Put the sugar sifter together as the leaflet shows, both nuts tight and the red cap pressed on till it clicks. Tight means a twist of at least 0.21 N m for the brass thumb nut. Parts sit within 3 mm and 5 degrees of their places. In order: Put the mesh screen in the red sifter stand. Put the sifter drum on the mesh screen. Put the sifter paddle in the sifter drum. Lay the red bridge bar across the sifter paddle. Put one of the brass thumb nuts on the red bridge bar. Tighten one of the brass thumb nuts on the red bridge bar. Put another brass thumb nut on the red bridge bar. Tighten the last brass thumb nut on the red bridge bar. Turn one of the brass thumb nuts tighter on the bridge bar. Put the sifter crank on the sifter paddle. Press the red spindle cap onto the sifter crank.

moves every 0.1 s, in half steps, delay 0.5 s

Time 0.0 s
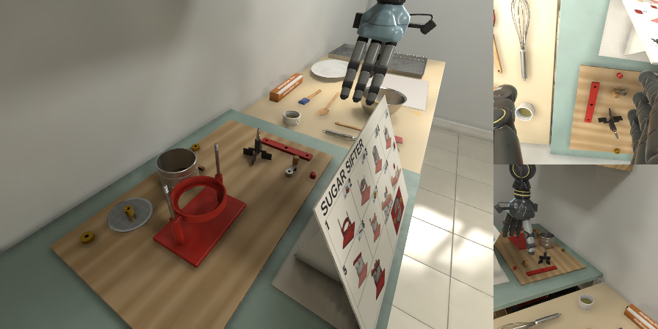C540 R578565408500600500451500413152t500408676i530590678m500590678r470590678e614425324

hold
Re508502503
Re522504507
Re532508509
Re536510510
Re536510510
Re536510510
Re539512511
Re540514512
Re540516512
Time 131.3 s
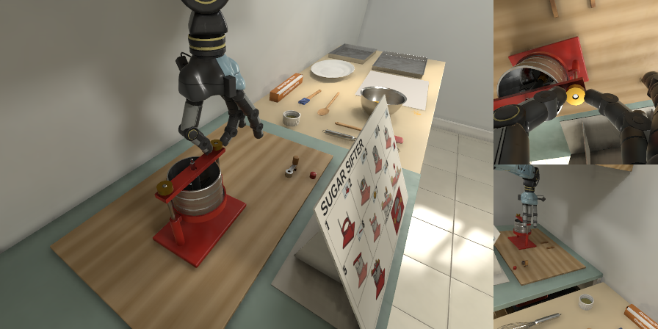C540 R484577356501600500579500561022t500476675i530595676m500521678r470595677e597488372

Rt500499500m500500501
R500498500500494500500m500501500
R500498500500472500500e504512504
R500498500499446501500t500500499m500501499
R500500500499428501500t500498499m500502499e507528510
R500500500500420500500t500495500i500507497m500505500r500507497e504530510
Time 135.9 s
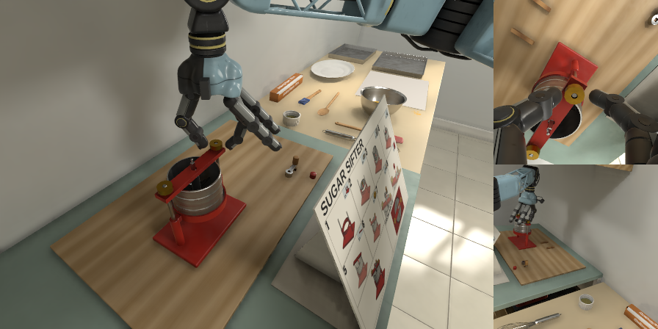C540 R484577355501600499600499500036t500469675i530625657m500528678r470623658e596522379

Rm500496500
R499500501500502500500t500504500m500496500
R499500501500502500500t500504500m500496500
R500500500500502500500m500496500
R501498499500508500500t500499500m500496500e500504500
R500500500500530500500t500502500m500496499r500501499e500502500
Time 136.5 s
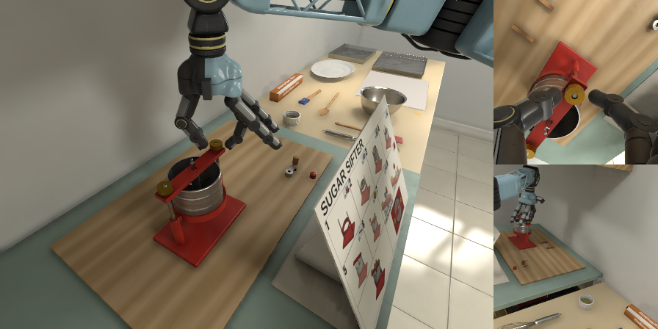C540 R484577355501600499600499502033t500470675i530625657m500527678r470623658e596522379

R499500499500552500500t500507498i500496503m500489496r500498501e500500500
R499500499500570500500t500513496i500493506m500482493r500494505
R499500499500578500500t500513495i500493506m500481492r500492506e503492500
R499498499500582500500t500513495i500492506m500480492r500493505e503494500
R499498499500584500500t500513496i500492506r500495503e499490499
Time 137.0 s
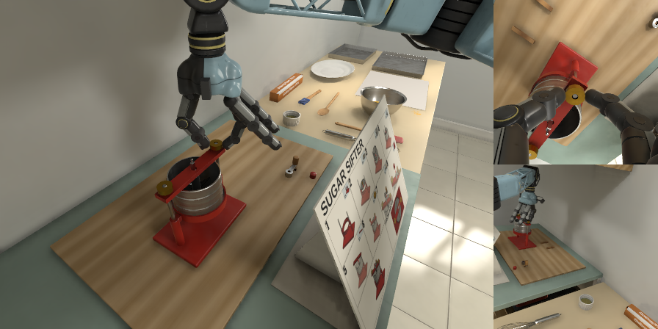C540 R484577356501600499600499498025t500474676i530625657m500522678r470623658e596522379

R500498497500584500500i500492506r500499501e499488499
R500498497500584500500i500492505e499488499
R500498500500582500500i500492505m500481493r500503498e503490500
R500498500500582500500
R499500499499584499500i500493504e499488499
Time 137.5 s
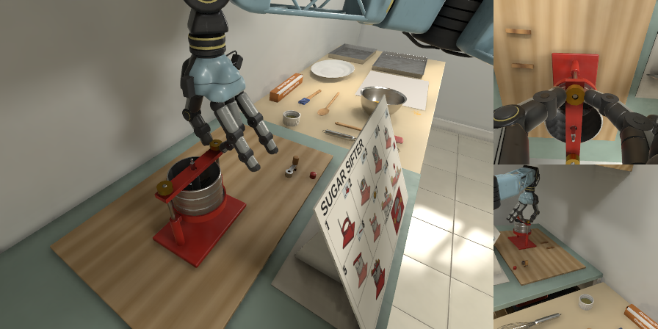C540 R484577356500600499580499440022t500476675i530617664m500521677r470610669e597521379

R499500499499584499500e499492499
R499498499500584500500e499490499
R500498500501582499500i500497501e501484499
R500500500500582500500e501486499
R500500500500584500500i500498501e501488499
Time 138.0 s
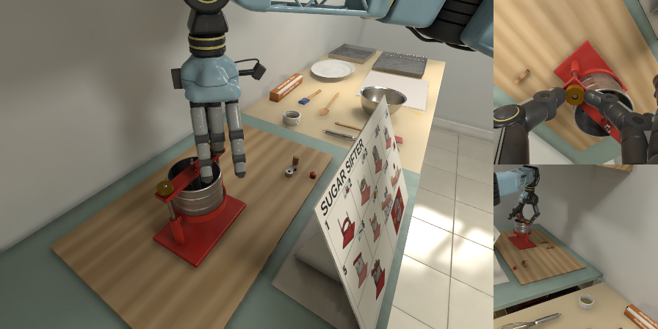C540 R484577355500600499516499401022t500475675i530605672m500521678r470607671e597517379

R500498500500584500500i500496501
R500500500500584500500e500484497
R500500500500584500500e501490499
R500498500500582500500
R500500500500582500500e500482497
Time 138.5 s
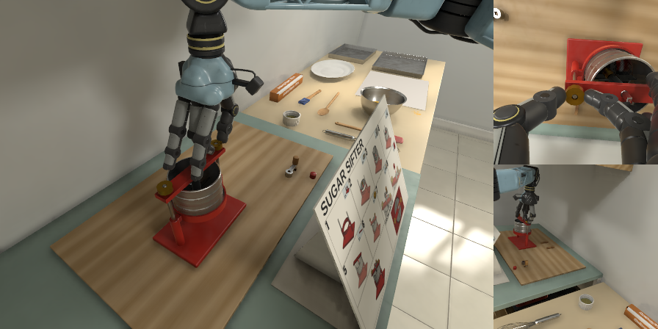C540 R483577355500600500443500418022t500475676i530598675m500520678r470606672e597514378

R500498500500584500500e500484497
R500500500500584500500e500484497
R500500500500584500500e500484497
R501498499500582500500
R500500500500582500500e503484497
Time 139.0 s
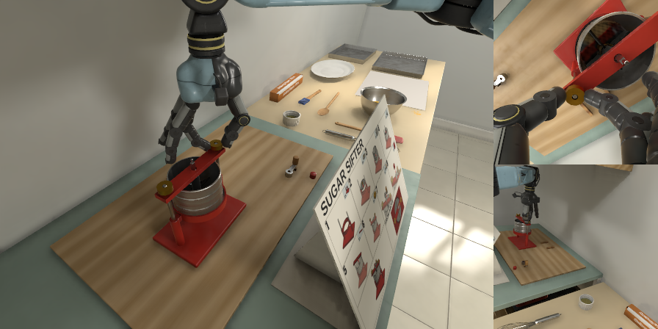C540 R483577356500600500402500481022t500475676i530594676m500520678r470606672e597509378

R500500500500584500500
R500500500500584500500e502482496
R501498499500584500500
R501500499500584500500e502480496
R501500499500582500500
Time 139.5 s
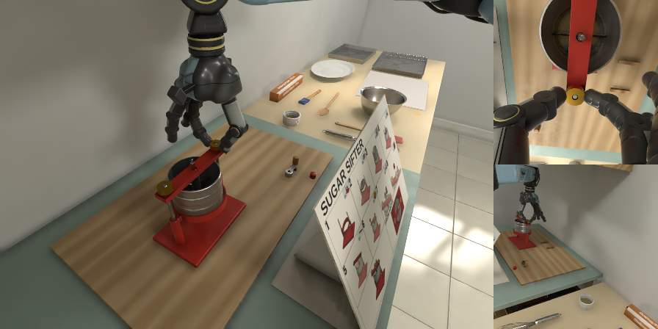C540 R483577356501600500421501561022t500475676i530594676m500521678r470606672e597504377

R500500500500582500500e500480494
R501498499500584500500e500480494
R501498499500584500500
R501500499500582500500e499474493
R501500499500582500500
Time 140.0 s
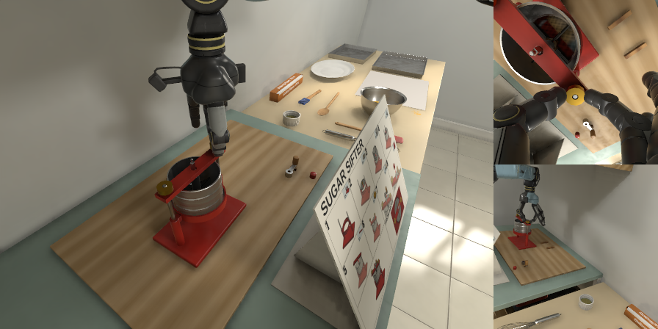C540 R484577356501600500486500599022t500476675i530594676m500521678r470606672e597497375

R501500499499578501500e500476492
R501498499500572500500e499480493
R501498499500550500500
hold
hold
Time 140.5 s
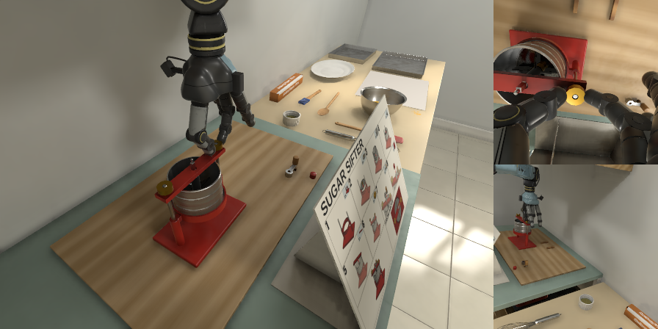C540 R484578356501600500558500581022t500476675i530594676m500521678r470606672e597491373

hold
Rt500508497m500487495r500501499
Rt500502499m500497499r500501500
R500498500500498500500t500499500m500501500r500501500
R500498500500492500500
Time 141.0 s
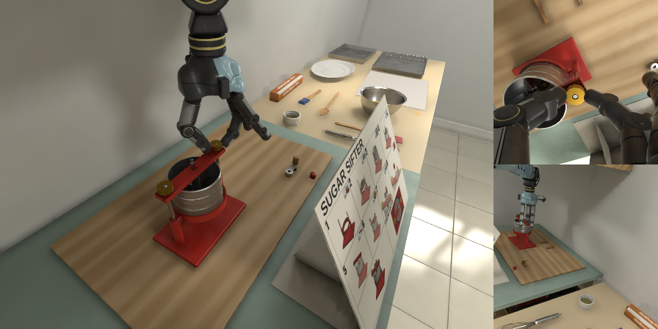C540 R484577356500600500588500548022t500476676i530594676m500521678r470606672e597487372

R500498500500472500500t500499500m500501500e501512504
R500498500500448500500
R500500500500428500500t500496500i500502499m500504500r500502499e502526509
R500500500500418500500t500495500i500513494m500506500r500509494e504532510
R500500500499416501500t500496500i500520489m500505500r500512492
R500500500500416500500t500498500r500508494e502526509
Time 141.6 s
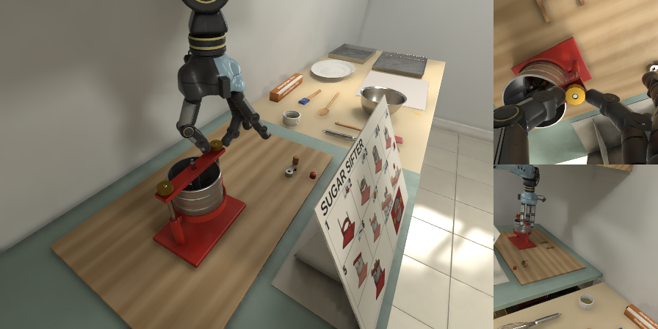C540 R484577356500600500583500556026t500474676i530594676m500523678r470605672e597488372

R499500499500416500500i500515489r500506495e500530508
R497502500500416500500i500512491r500505496e498528507
R500500500500416500500r500507495e500524506
R500498500500416500500i500505496e501526507
R500500500500418500500i500503498r500506495
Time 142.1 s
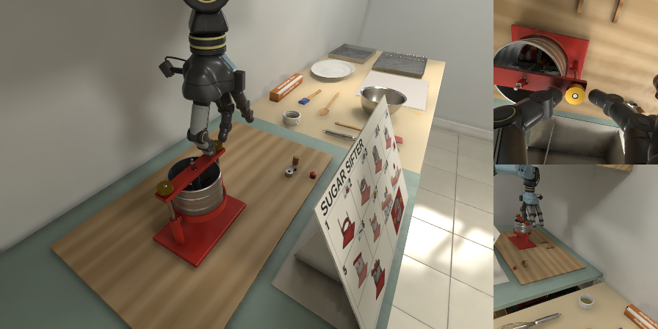C540 R484577356500600499532501595035t500470676i530609669m500528678r470614666e597494374

R499502499500418500500r500506495e498520504
R499500499500416500500e498522504
R500500500500416500500r500502498e498522504
R500500500500416500500e498520504
R501500499500416500500e498522504
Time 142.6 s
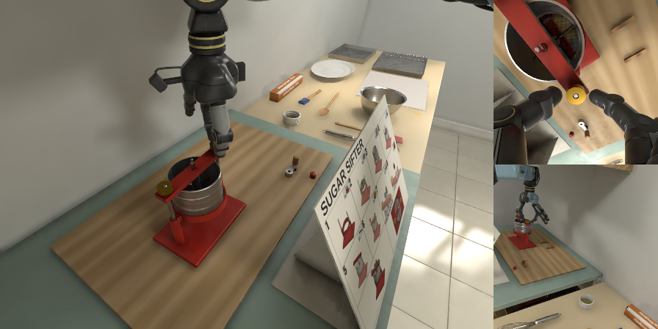C540 R483577356500600499450501586036t500469676i530624658m500528678r470620661e597502376

R499500499500416500500r500502498
R500500500500416500500r500503497e497518503
R500500500500416500500
R501500499500416500500e500518503
R500498497500416500500e500518503
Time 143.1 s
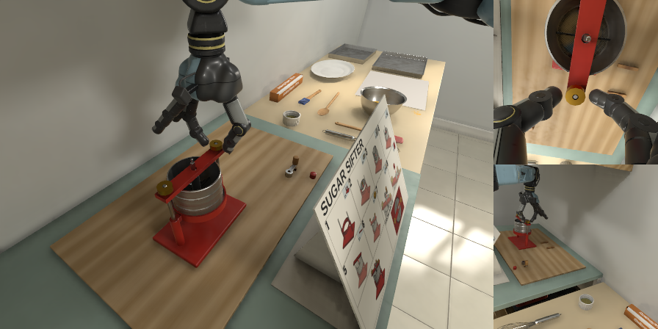C540 R483577355500600499403500526036t500469676i530625657m500528678r470622659e597507378

R499500499500416500500r500504496e500520503
R500502500500416500500
R500500500500418500500e499514501
R501498499500418500500
R500500500500416500500e496516501
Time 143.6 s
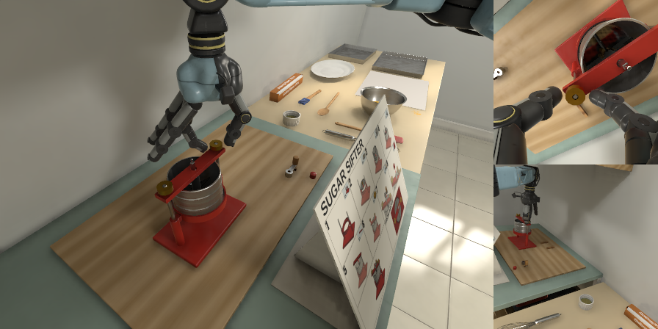C540 R483577355500600499413500451036t500469676i530625657m500528678r470622659e597512378

R500500500500416500500
R500502500500416500500e499514501
R501500499501416501500e499516501
R501500499500416500500
R500500500500416500500e501512501
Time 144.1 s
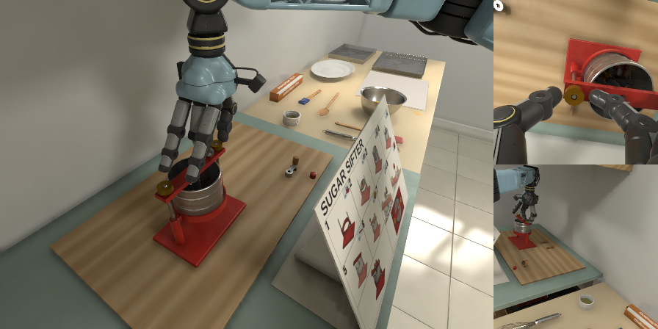C540 R484577355501600499472499404036t500469676i530625657m500528678r470622659e597515379

R500500500500416500500
R500500500500416500500e501514501
R501498501500416500500e501514501
R500500500499418501500
R500500500500418500500e497508500
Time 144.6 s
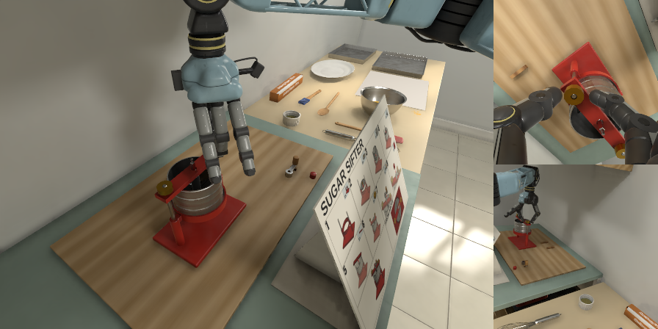C540 R484577355501600499541499409036t500469676i530625657m500528678r470622659e597518379

R500500500500420500500
R500500500500432500500e501512501
R500498500501462501500
R500500500500488500500
R500502500
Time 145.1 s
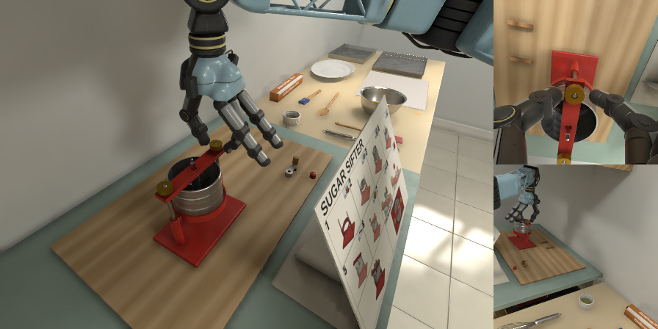C540 R484577355501600499596499470036t500469676i530625657m500528678r470622659e596521379

hold
Rt500503500m500497500r500503498
R500498500t500505500m500495500
Rt500505500m500495500
R500498500500502500500t500505500m500495500
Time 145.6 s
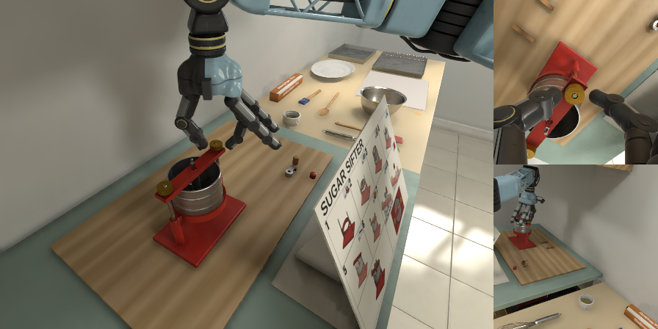C540 R484577356501600499600499502036t500469676i530625657m500528678r470622659e596523379

Rt500505500m500495500
R500498500500502500500t500500499m500495500
R501498499500510500500t500499500m500495500
R501500499501530501500t500505499i500499501m500494498r500499501
R499500499500552500500t500511497i500496504m500487495r500494505e503498500
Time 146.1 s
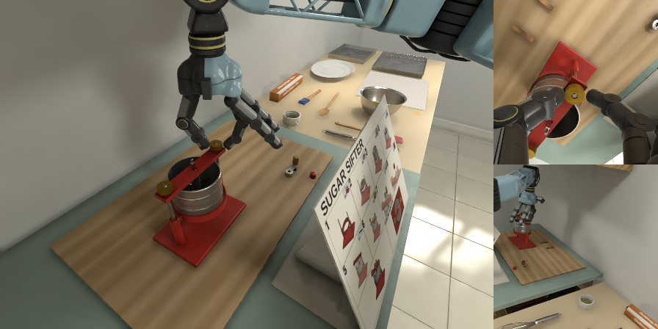C540 R484577356501600499600499502027t500473676i530625657m500524678r470624657e596523379

R499500499500568500500t500516495i500492507m500481492r500493506e503500500
R499500499500578500500i500491507m500481492r500492506e503496500
R501500499500584500500t500515495i500492507m500479491r500492506e503492500
R501500499499584499500i500492506r500492506
R501500499499584499500i500492505r500492505e499488499
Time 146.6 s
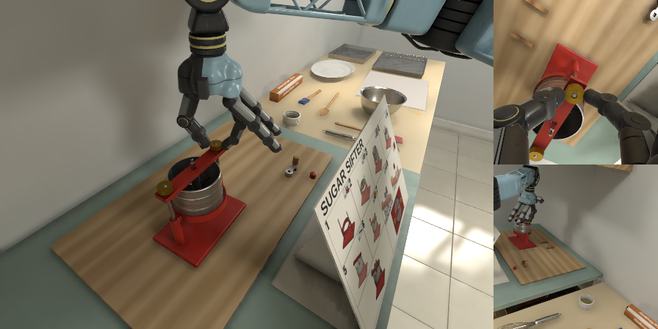C540 R484577355500600499598500480021t500475676i530624658m500520678r470623658e596522379

R501500499501582499500i500492505m500480492r500492505e499490499
R501500499501582499500i500494504r500492505e503494500
R501500499500584500500i500493504r500492505
R501500499499584499500r500492505e499488499
R501500499499584499500i500497502r500493504
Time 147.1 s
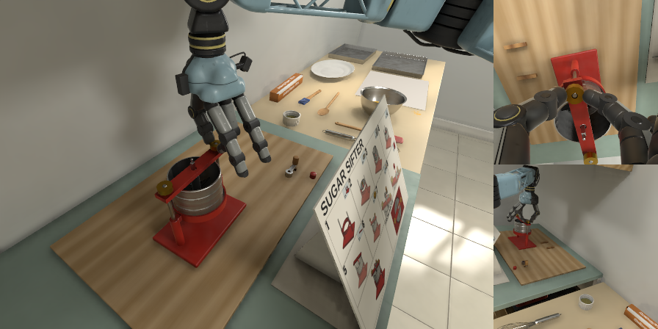C540 R484577355500600499558499419020t500476676i530611668m500519678r470611668e597519379

R501500499500582500500i500497501e501490499
R501498499500582500500e501488499
R501500499500584500500e499490499
R501500499500584500500i500497501
R501500499500584500500i500496502r500499500e501488499
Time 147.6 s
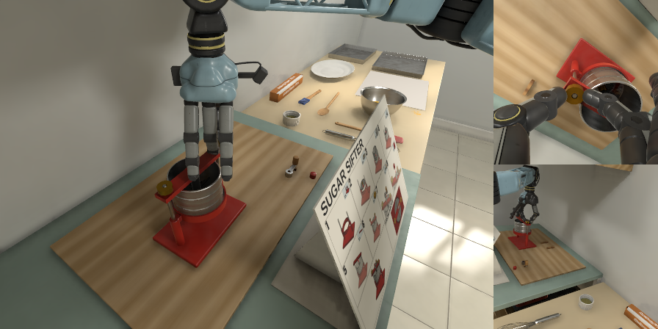C540 R483577355501600499493499400020t500476676i530601674m500519678r470600674e597517379

R501500499499582499500
R501500499499582499500e501488499
R503500497500584500500r500499500e504488499
R501500499500584500500
R501500499500584500500e503482497
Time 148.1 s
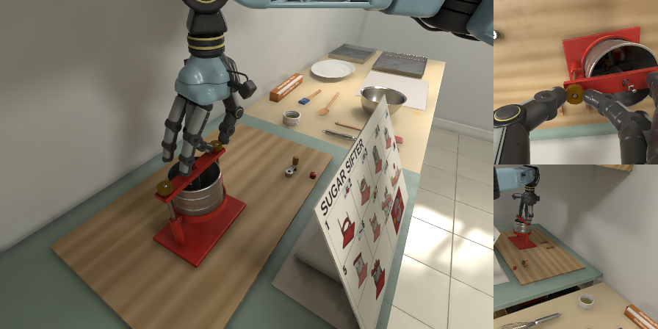C540 R483577356500600500425500433020t500476676i530598675m500519678r470597676e597513378

R500500497500584500500e503484497
R501500499500582500500e503484497
R501500499500582500500e503484497
R500500497500584500500
R500500497500584500500e502478496
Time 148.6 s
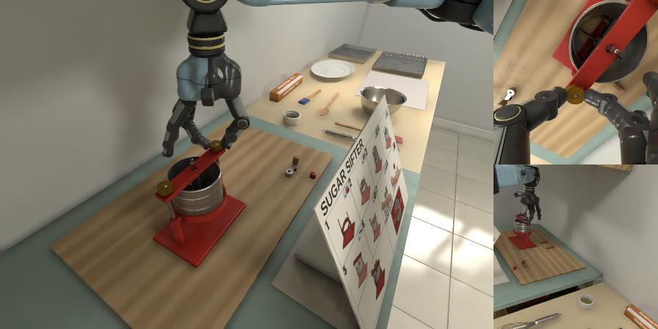C540 R483577356501600500400501504020t500477676i530595676m500520678r470595676e597509378

R500500497500584500500e503484497
R501500499500582500500
R501500499500582500500e502480496
R501500499500584500500
R501500499499584501500e500480494
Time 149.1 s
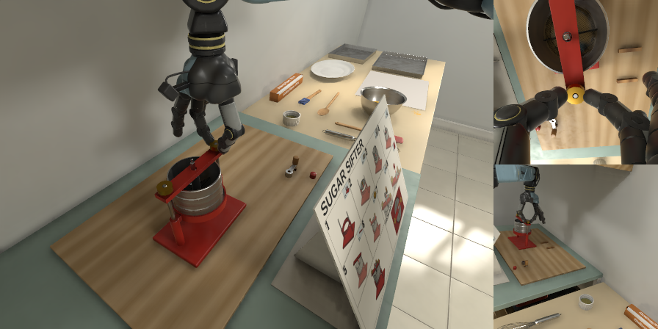C540 R484577356501600500437500578020t500477676i530595676m500520678r470595676e597503377

R501500499500584500500e500480494
R501500499500584500500
R501500499500582500500e499476493
R501500499500582500500
R501500499500578500500e499478493
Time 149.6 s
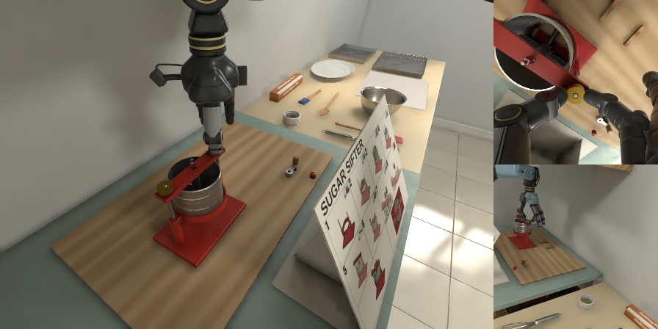C540 R484577356501600500501500600020t500477676i530595676m500520678r470595676e597498376

R501500499500572500500t500513496m500478491
R501500499500548500500
R503500500500520500500
hold
hold
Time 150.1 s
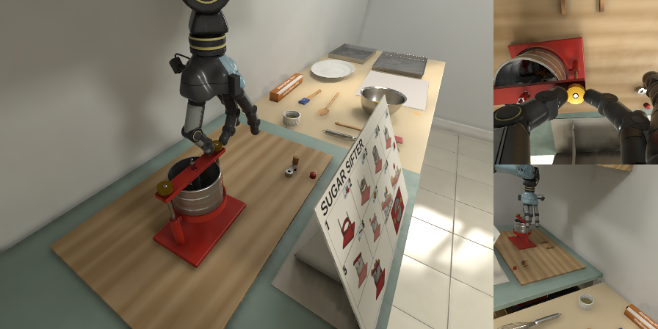C540 R484577356500600500570500572020t500477676i530595676m500520678r470595676e597491373

R501500499t500509497m500486495
Rt500502499m500497499
Rt500499500m500501500
R500500500499492499500e501510504
R500500500499470499500m500501500e501520507
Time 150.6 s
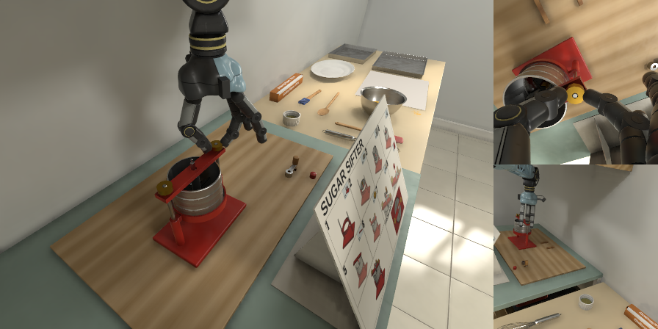C540 R484577355500600500587500549020t500476676i530595676m500520678r470595676e597487372

R500500500500446500500t500499500
R500500500500428500500t500496500m500503500e504522507
R500500500500418500500t500493499i500512493m500508499r500512494e504530510
R499500501499416501500i500517491m500508499r500520489e504532510
R500500500499414501500t500497500i500520488m500505500r500520488e502528509
R500500500500414500500i500516489m500501500r500516489e501526507
R500500500500414500500t500501500i500512490r500511491e501526507
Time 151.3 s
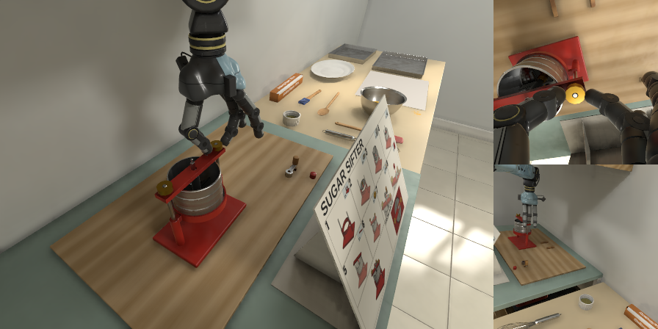C540 R484577355501600499566500576026t500473676i530595676m500523679r470595676e597491373

R499500499500414500500i500509493m500499500r500508494e498528507
R500500500501414501500m500499500
R499500499500416500500i500503498e500524506
R499500499500416500500r500501499
R499500499500414500500e498522504
